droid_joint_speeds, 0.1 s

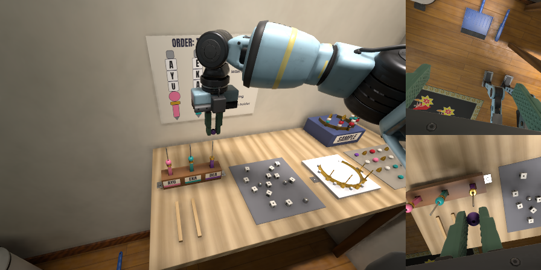R joints 141 30 -98 81 106 -95 55, 580 -175 201, -1 -1 -100, -8 -100 1, 16. L joints -1 125 42 98 119 -89 30, 489 381 245, 0 0 -100, 0 -100 0, 110. Torso joints 328. Base. Head -18 36. Camera 222 -27 464, 77 -25 -59, -31 -95 0

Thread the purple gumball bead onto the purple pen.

[-0.11, 0.03, -0.02, 0.08, -0.08, 0.11, 0.04, 1.00, 0.00, 0.00, 0.00, 0.00, 0.00, 0.00, 0.00, 0.00, 0.000, 0.000, 0.000, 0.00, 0.00, 0.00]
